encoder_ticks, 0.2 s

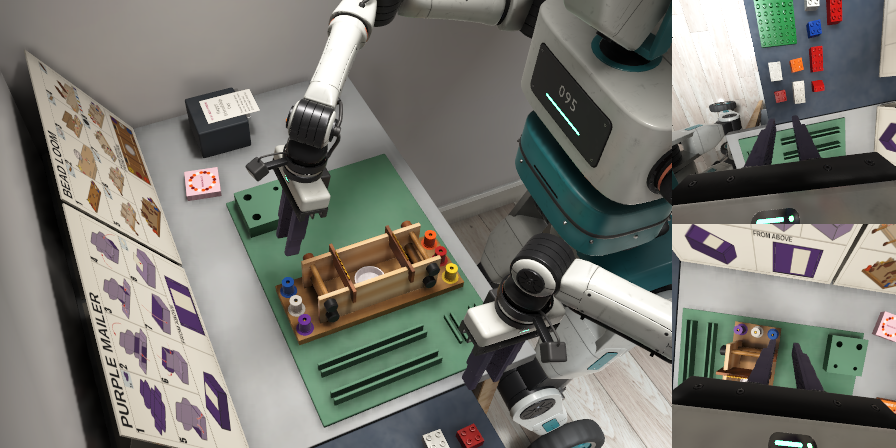R joints 101 14 -104 71 -85 76 -128, 589 -64 136, 20 1 -98, 7 -100 0, 31. L joints 117 68 -111 126 -87 83 -30, 395 286 157, 14 1 -99, 99 6 14, 31. Torso joints 324. Base. Camera 758 681 1114, -20 -60 -78, -95 32 0
3199,2212,860,2860,1081,2908,597,31,3378,2817,784,3476,1063,2997,1706,31,324,0,0,2048

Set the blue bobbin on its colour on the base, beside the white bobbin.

3228,2314,863,2980,1069,2919,613,31,3376,2817,783,3476,1061,2996,1706,31,324,0,0,2048
